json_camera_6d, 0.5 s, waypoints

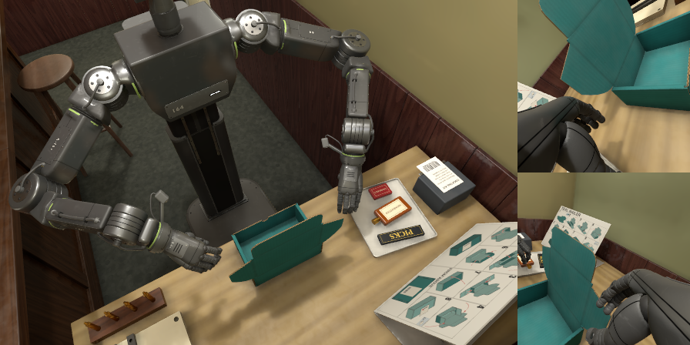R -111 174 782, 43 23 87, 77 41 -49, 26, tips 13 20 105, 18 59 105, 3 59 105, -10 59 102, -23 61 91. L 241 71 971, 10 58 81, 19 -81 55, 75, tips 13 5 105, 17 -83 105, 3 -83 105, -10 -83 102, -23 -83 88. Base. Camera 1818, -10 -58 -81
{"right": {"position": [-0.111, 0.174, 0.782], "rotation": [0.473, -0.881, 0.004, 0.770, 0.411, -0.489], "gripper": 0.026, "thumb": [0.013, 0.020, 0.105], "index": [0.018, 0.059, 0.105], "middle": [0.003, 0.059, 0.105], "ring": [-0.010, 0.059, 0.102], "little": [-0.023, 0.061, 0.091]}, "left": {"position": [0.241, 0.071, 0.971], "rotation": [-0.977, -0.099, 0.188, 0.188, -0.811, 0.554], "gripper": 0.075, "thumb": [0.013, 0.005, 0.105], "index": [0.017, -0.083, 0.105], "middle": [0.003, -0.083, 0.105], "ring": [-0.010, -0.083, 0.102], "little": [-0.023, -0.083, 0.088]}, "base": [0.000, 0.000, 0.000]}

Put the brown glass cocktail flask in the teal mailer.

{"right": {"position": [-0.114, 0.164, 0.726], "rotation": [0.598, -0.750, -0.283, 0.505, 0.626, -0.594], "gripper": 0.026, "thumb": [0.013, 0.019, 0.105], "index": [0.018, 0.060, 0.106], "middle": [0.004, 0.059, 0.105], "ring": [-0.010, 0.059, 0.102], "little": [-0.024, 0.060, 0.091]}, "left": {"position": [0.367, 0.076, 0.977], "rotation": [-0.941, 0.318, -0.112, -0.322, -0.749, 0.579], "gripper": 0.075, "thumb": [0.013, 0.005, 0.105], "index": [0.018, -0.083, 0.106], "middle": [0.003, -0.083, 0.105], "ring": [-0.010, -0.083, 0.102], "little": [-0.023, -0.084, 0.088]}, "base": [0.000, 0.000, 0.000]}
